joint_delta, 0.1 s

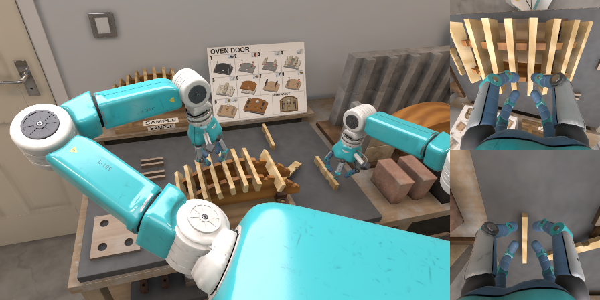R joints 97 13 -88 45 103 -80 -26, 570 -20 880, 1 1 -100, 25 97 1, 37, tips 0 -25 123, 25 0 123, 0 25 123, -25 0 123. L joints 87 104 -67 128 -65 79 -150, 351 346 1031, 12 -19 -97, -96 24 -17, 32, tips 0 22 123, 22 0 123, 0 -23 123, -23 0 123. Torso joints 389. Base. Camera -212 160 1551, 74 20 -64, 28 -96 3

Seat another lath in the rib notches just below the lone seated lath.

R480488471490509536495498t500502500i498500500m500498500r502500500 L499501499501500499499501t500500500i500500500m500500500r500500500
